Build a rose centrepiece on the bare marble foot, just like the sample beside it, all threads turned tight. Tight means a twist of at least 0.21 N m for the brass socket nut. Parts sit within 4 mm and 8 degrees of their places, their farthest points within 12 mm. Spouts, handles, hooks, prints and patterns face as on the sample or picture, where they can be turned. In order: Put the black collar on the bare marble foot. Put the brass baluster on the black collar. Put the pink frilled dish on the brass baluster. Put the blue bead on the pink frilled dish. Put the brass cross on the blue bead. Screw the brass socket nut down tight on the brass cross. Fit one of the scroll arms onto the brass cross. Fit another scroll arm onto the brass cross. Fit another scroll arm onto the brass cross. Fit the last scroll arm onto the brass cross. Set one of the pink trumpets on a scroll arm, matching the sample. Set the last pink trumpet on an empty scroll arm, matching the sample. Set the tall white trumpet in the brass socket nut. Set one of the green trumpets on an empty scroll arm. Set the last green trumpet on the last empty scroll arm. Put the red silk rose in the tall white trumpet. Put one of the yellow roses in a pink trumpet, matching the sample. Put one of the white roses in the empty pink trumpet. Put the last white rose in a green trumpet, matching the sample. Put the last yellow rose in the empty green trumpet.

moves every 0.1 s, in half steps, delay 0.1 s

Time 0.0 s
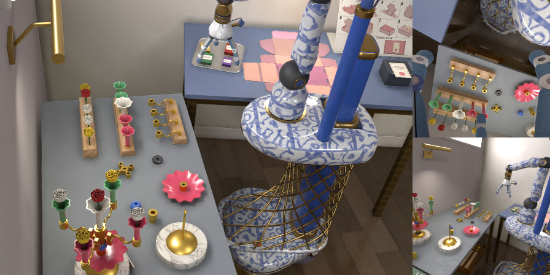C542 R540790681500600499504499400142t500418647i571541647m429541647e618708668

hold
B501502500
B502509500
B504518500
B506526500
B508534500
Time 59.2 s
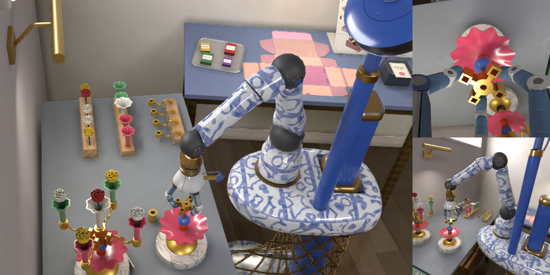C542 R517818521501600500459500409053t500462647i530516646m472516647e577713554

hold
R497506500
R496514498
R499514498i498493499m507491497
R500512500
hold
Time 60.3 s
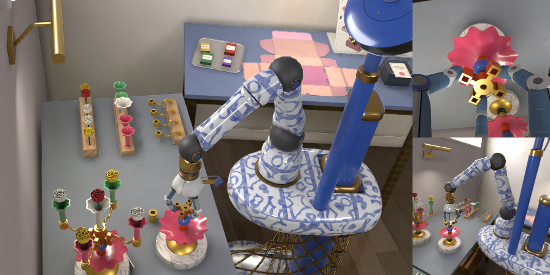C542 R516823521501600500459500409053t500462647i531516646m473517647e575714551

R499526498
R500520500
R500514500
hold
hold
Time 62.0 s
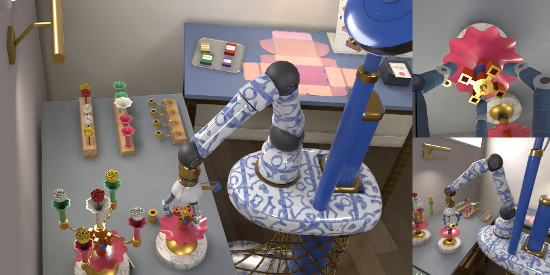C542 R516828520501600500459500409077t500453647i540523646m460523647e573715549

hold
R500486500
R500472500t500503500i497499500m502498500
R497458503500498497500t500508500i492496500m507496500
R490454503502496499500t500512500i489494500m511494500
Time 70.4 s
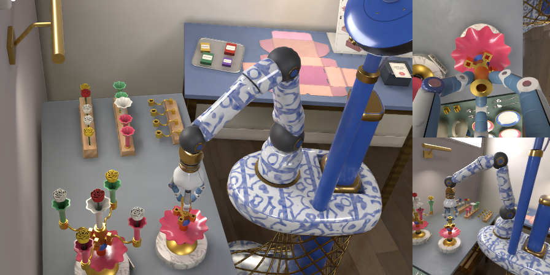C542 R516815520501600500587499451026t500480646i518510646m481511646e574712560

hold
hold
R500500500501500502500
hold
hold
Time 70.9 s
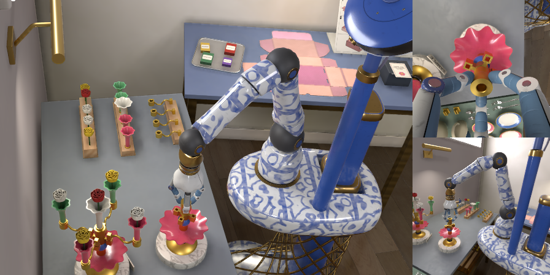C542 R516816520500600500587500451026t500480646i518510646m481511646e574712560

R500502500
R500506500
hold
hold
R498500501
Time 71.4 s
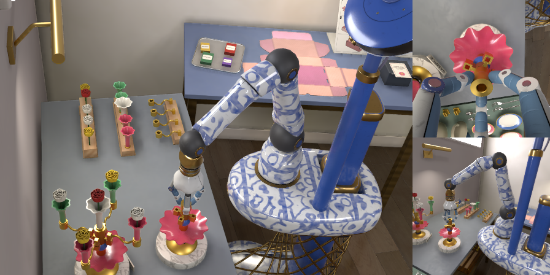C542 R516817520500600500587500451026t500480646i518510646m481511646e574712559

hold
R500500500500504500500t500510496i488493494m512492494
R500500500500526500500t500512495i485491492m515490492
R500500500500552500500
R500500500500578500500m515490492
R500500500500596500500
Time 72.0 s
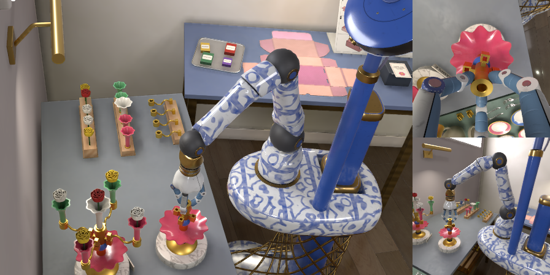C542 R516817520500600500564500423025t500480646i518510646m481511646e574712559

R500500500500602500500e508500488
R500500500500602500500
R500500500500604500500
R500500500500604500500
R500500500498604501500
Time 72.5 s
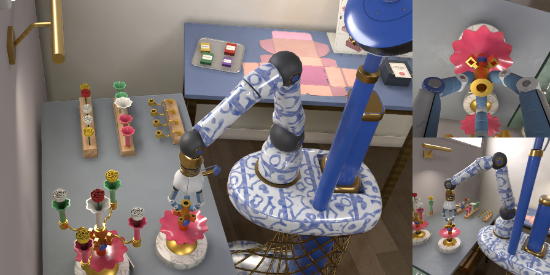C542 R517817520501600500472501404025t500480646i518510646m481511646e575712556

R500500500498604501500
R499500498500604500500
R499500498500604500500
R499500498500602500500e508502485
R500500500500604500500
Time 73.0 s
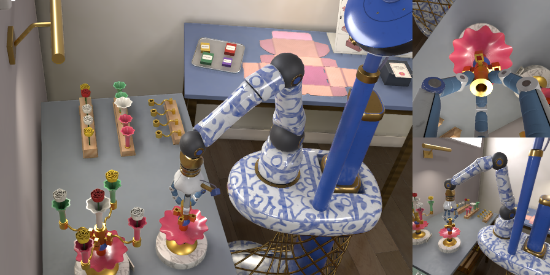C542 R517817520501600500404501470025t500480647i518509646m481511646e577713554

R497500500500604500500
R498500501500604500500
R498500501500604500500t500513494i484493492m514490492
R498500501500604500500
R498500501501602502500e511504482
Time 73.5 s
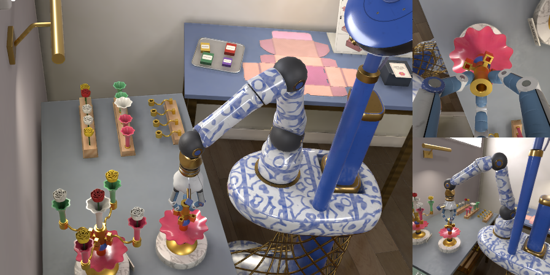C542 R516817520501600500429501571025t500480647i517510646m481511646e579713551

R498500501501602502500
R498500501500604500500
R498500501500604500500
R498502501501604502500
R500502503501602502500i486492493e515508474
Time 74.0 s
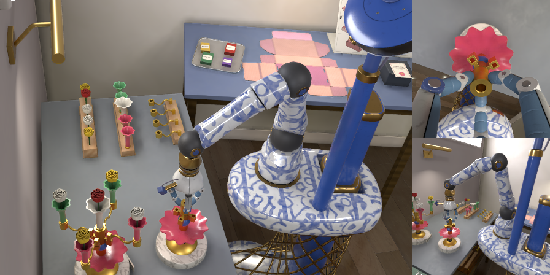C542 R516817520501600500510500599025t500480646i517510646m480511646e581715546

R501500502500604500500
R501500502500600500500
R501500502500586500500
R500502500500566500500t500510496i489494495m512493494
R500502500502536499500t500503499i496498499m504497499
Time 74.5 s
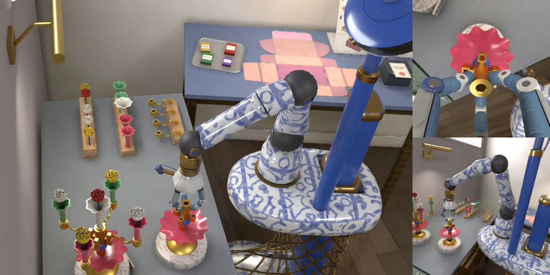C542 R516817520501600499583500556025t500480646i517510646m480511646e585717540

Rt500499500i501500500m499500500
R500502500500502500500t500499500i501501500m499500500
Rt500498500i501501500m498501500
Rt500498500i502501500m498501500
Rt500497500i503502500m497501500
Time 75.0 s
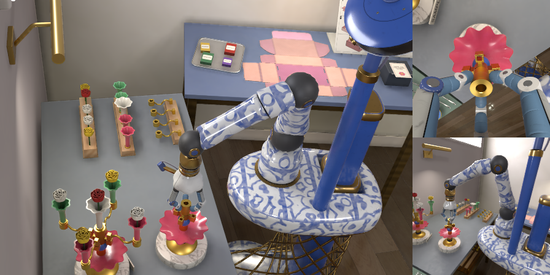C542 R516818520501600500584500554031t500477647i520511646m478512646e585717539

Rm498501500
Rt500497500m499500500
Rm501500500
Ri501500500
hold
Rm500501501
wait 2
R500498500500474500500i501501500
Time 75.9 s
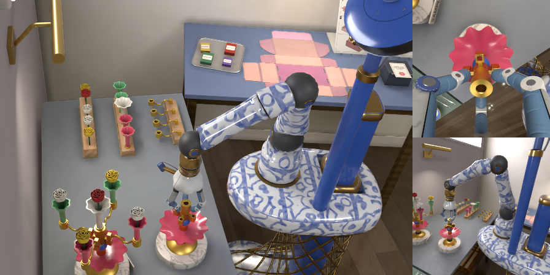C542 R516818520501600500584500554036t500474647i522513646m477514647e585717539

R498498501500444500500
R498500501500422500500
R500500500500406500500
R501500502500398500500
R501498502500398500500
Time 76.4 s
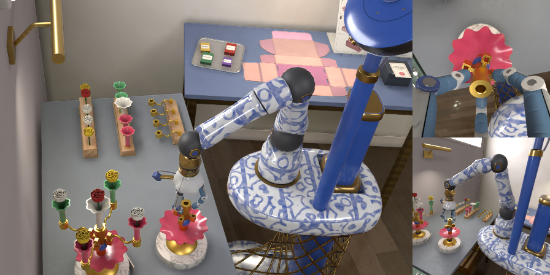C542 R516818520501600500534500594037t500474647i523514646m477514647e582715545

R500498500500398500500
R499500498498396501500
R500500500499398498500e493496511
R501498502500398500500
R502500499500398500500
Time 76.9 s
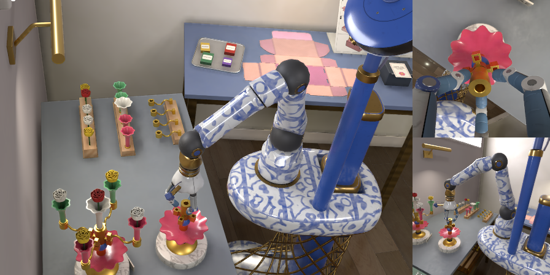C542 R516818520501600500441500581037t500474647i523514646m477514647e579713550

R500500500500398500500
R498500501500398500500
R498500501500398500500
R500498500500398500500
R500498500500396500500
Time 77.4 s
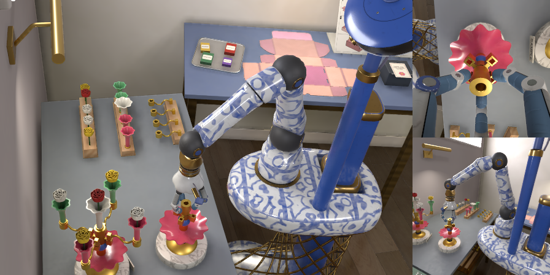C542 R516818520500600500401500486037t500474647i523514646m477514647e577713554

R500500500500398500500
R500500500502398499500
R502500499502398499500
R500500500500398500500e497500503
R500500500500396500500
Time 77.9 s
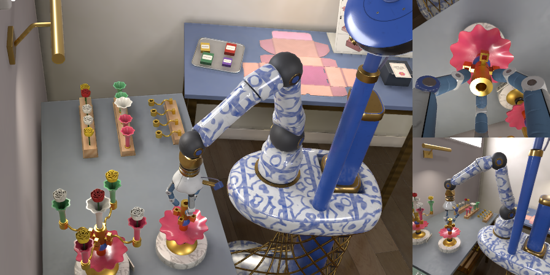C542 R516818520500600500447500415037t500474647i523514646m477514647e575712556

R500498500500396500500
R500498500500398500500
R500500500500398500500
R500500500500398500500
R500500500500398500500
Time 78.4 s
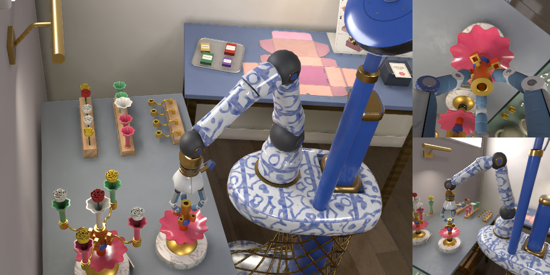C542 R516818520500600500541500409037t500474647i523514646m477514647e574712558

R501500502500398500500
R501500502500396500500
R500500500500398500500
R500498500500400500500
R500498500500416500500e500500500
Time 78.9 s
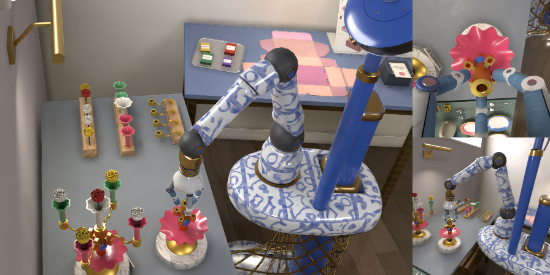C542 R516818520501600500598499482037t500474647i523514646m477514647e572712560

R500500500500436500500
R500500500501464502500
hold
R500500500500498500500
R500500500t500503500i498499501m503498500
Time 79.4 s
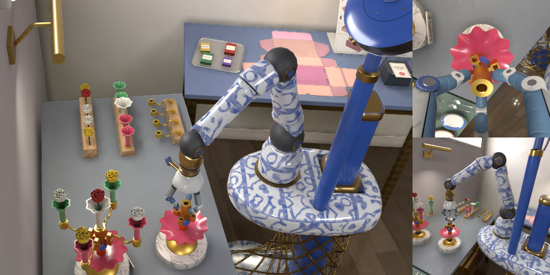C542 R516818520500600500598500522037t500474647i523514646m477514647e572712560

Rt500505500i496498500m505497500
Rt500505500
Rt500505500i495497500m505497500
Rt500505500i496497500m501499499
Rt500501499i499499499m503498498
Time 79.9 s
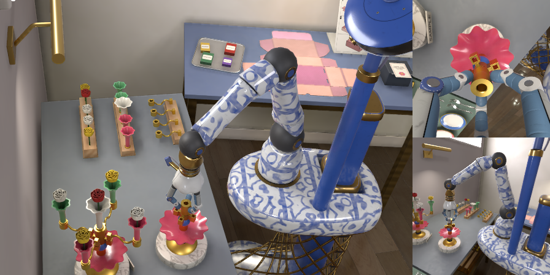C542 R516817520501600500597499522028t500479647i519512647m480512647e572712560

Rt500506497i493496496m509495496
Rt500510495i487493493m515491493
Ri489493495m513492494
Rt500509496
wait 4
R500498503
hold
Rt500509496i488493494m513493494
Rt500511496i487492494m515492493
Rt500512495i485491493m516491492
R500498503500506500500t500513494i485491492m517490491
R500498503500526500500
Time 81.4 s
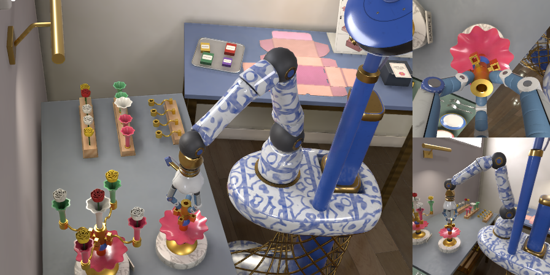C542 R516818520501600500598499522026t500480646i518511646m482511647e572712560

R500498503500552500500
R500498503500578500500
R500498503500596500500
R500498503500602500500
R500498503500604500500
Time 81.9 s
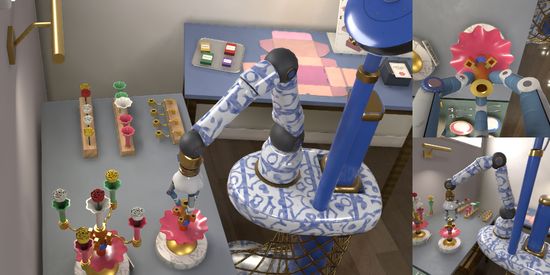C542 R516818520501600500591500458025t500480646i518511646m482511647e573712559

R500498503500604500500
R500498503500606500500
R500498503500604500500
R501498502500604500500e509502489
R501498502500604500500
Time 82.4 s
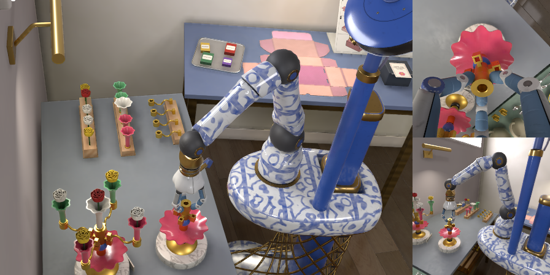C542 R516818520500600500515500401025t500481646i519512646m482512646e575712557

R501498502500602500500
R501498502500604500500
R501498502500604500500
R501498502500604500500
R501498502500604500500t500511495i484490491
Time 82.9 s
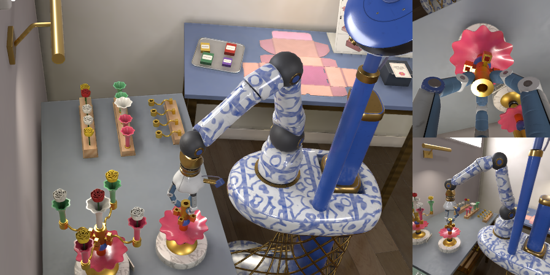C542 R517818520501600500425500433025t500481646i519511646m483511646e576712555

R500498500500604500500e510500487
R500498500500604500500
R501498502500602500500t500512495i483491491m514489492
R501498502500604500500
R500498500500604500500
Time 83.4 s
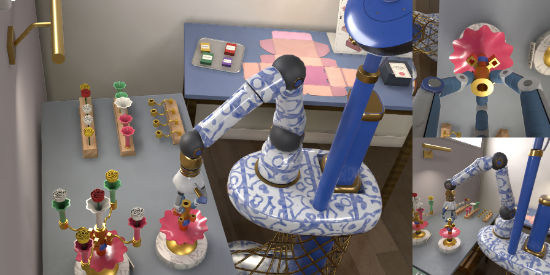C542 R517818520501600500403501525025t500480646i520510646m483511646e578713552

R500498500500604500500
R501498502500604500500e513504484
R500498500500604500500
R500498500501602502500
R500498503501604502500
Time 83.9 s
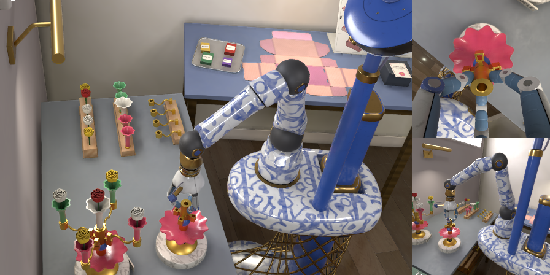C542 R517818520501600500468501595025t500480646i519510646m483510646e581714548

R500498503500604500500
R498498501500604500500
R498500501500602500500t500513494i484492492e515508471
R500498503500602500500
R501498502502586499500
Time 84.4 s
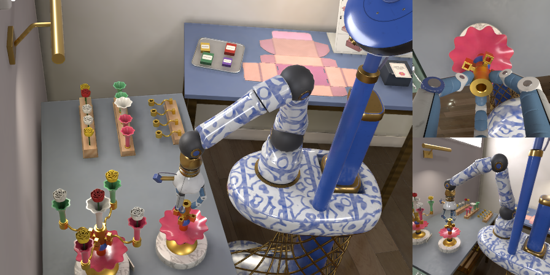C542 R516818520501600499568500573025t500479647i518511646m482510646e584716542

R500500503502566499500t500510496i488494495m512493495
R498498501501536502500t500504499i496498499m504498499
Rt500499500i501500500m500501500
R501500502i501500500m499500500
Rt500498499i502501499m499501499
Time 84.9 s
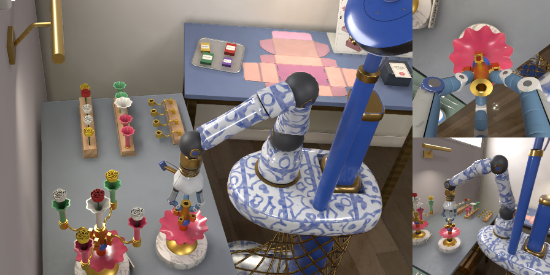C542 R516818520500600500588500548029t500478647i520511646m480511647e585717540

Rt500498499i502501499m499501499
Rt500497500i503502500m497502500
Rt500497500i502501500m498502500
Rm498501500
Rm499501500
Ri500500501
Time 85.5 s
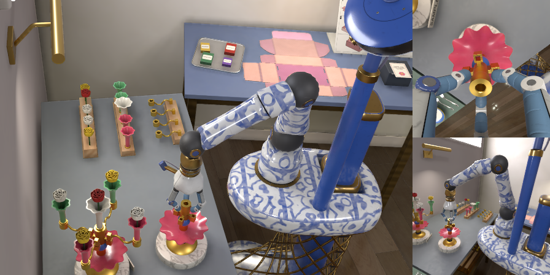C542 R516818520500600500587500549036t500474646i522513646m478513647e585717540

Ri501500501
hold
R500500500500496500500
R500500500500474500500
R498498501500448500500
R498498501500422500500
R500500500500404500500
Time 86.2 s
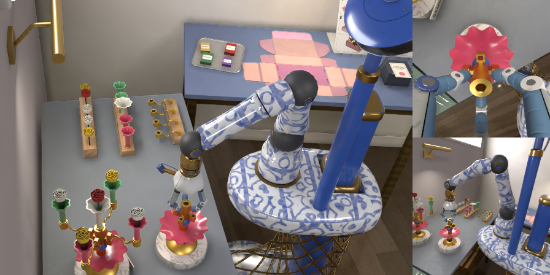C542 R516818520500600500564500577036t500474646i523513647m477513647e584716543

R500500500500396500500
R500498500500396500500
R500498500500396500500
R501500502500396500500
R501500502499394498500
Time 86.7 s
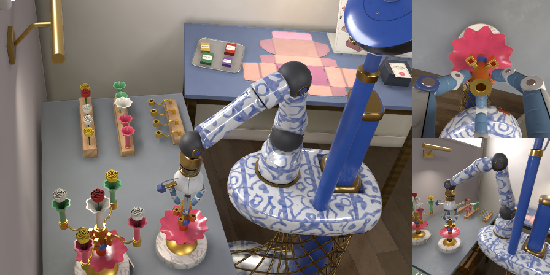C542 R516818520500600500471500596036t500474646i523513647m477513647e580714549

R500498500500396500500
R500498500500396500500
R500500500500396500500
R498500501500396500500e494500505
R500500500500396500500
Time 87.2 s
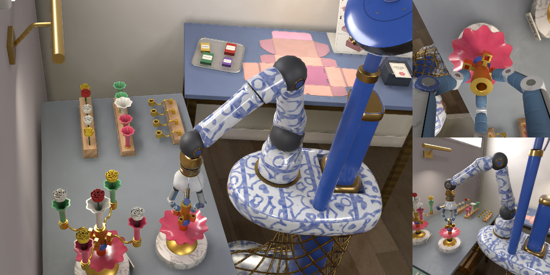C542 R516818520500600500407500537036t500474646i523513647m477513647e578713553

R500500500500396500500
R500500500500396500500
R500498500500396500500
R500498500502396499500
R500500500502396499500
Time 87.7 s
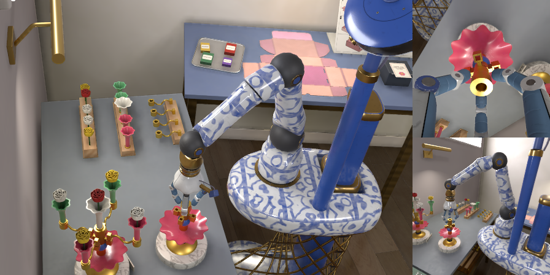C542 R516818520501600500424500434036t500474646i523513647m477513647e576712555

R500500500500396500500
R501500502500394500500
R501500502500394500500
R500500500500396500500
R500498500500396500500e498500501
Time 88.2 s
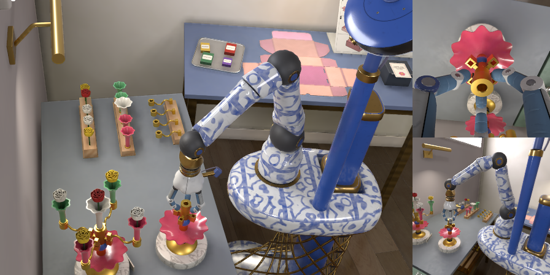C542 R516818520500600500504500400036t500474646i523513647m477513647e574712558

R500498500500396500500
R500500500500396500500
R500500500500396500500
R500500500500394500500
R500500500500396500500
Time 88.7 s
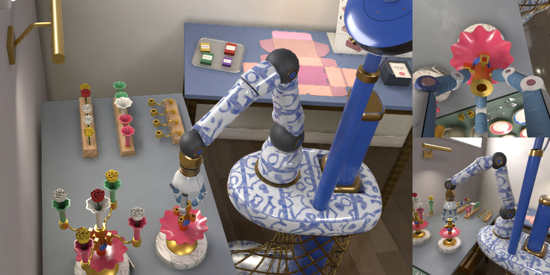C542 R516818520501600500586499449036t500474646i523513647m477513647e573712559

R500500500500398500500
R500500500500414500500
R501498502500434500500
R501498502500462500500
R500500500
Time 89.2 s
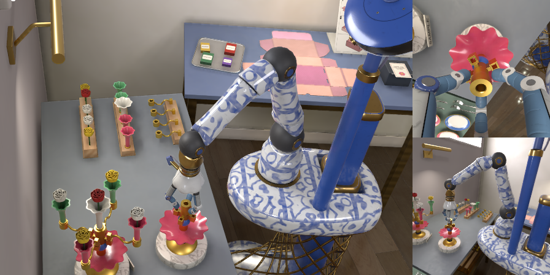C542 R516818520501600500597499525036t500474646i523513647m477513647e572712561

hold
Rt500502500i497499500m503499500
Rt500504500i495498500m505498500
Rt500504500m505497500
Rt500504500i495497500m505497500
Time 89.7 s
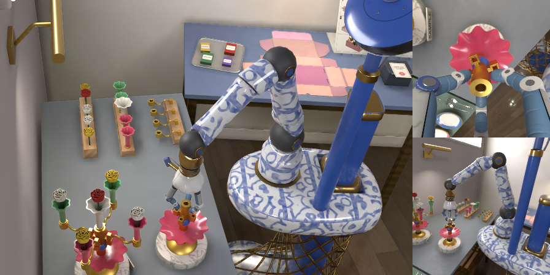C542 R516818520501600500596499527031t500476646i520512647m480512647e572712561

Rt500504500i495497500m500500499
Rt500501500i499499500m502499499
Rt500505498i494496497m508495496
Rt500508496i489494494m514491494
Rt500509496i488493494
Ri489494494
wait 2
R500498500500526500500
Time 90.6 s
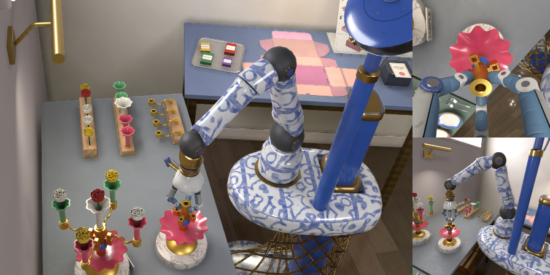C542 R516818520501600500596499527026t500479646i517510646m481511647e572712561

R500498500500556500500
R500500500500578500500
R500500500500594500500t500509496i488493494m514491493
R500498500500602500500t500511496i486493493m516490492e509500489
R499498498500604500500t500512495i484492492m517489491
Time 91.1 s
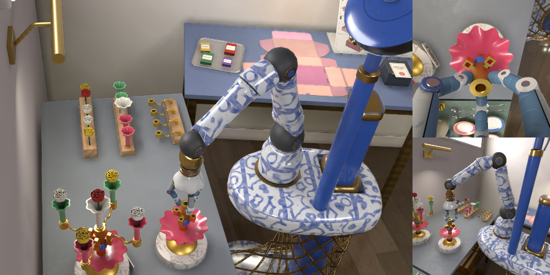C542 R517818520501600500588499453025t500479646i517510646m482511647e573712559

R499500498500604500500
R499500498500604500500
R499498498500604500500
R499498498500602500500
R497500500500602500500
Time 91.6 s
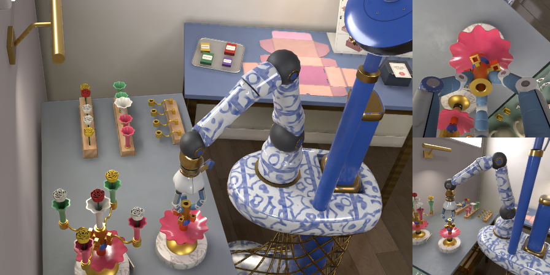C542 R517818520500600500510500400025t500479646i517509646m483511647e574712557

R497500500500604500500
R497498500500604500500i483493491m515488491e508502488
R497500500500604500500
R497500500500604500500
R498500501500602500500
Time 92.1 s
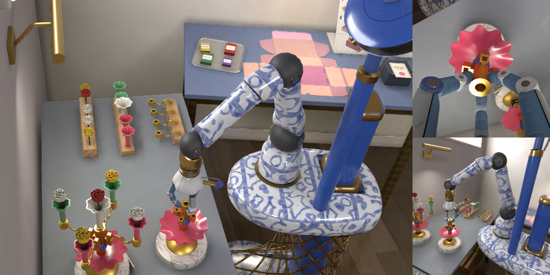C542 R516818519501600500422501437025t500479646i517509646m482511646e576713555

R498500501500602500500
R498498501500604500500
R497500503500604500500
R497500503498604501500e511502485
R500498503498604501500
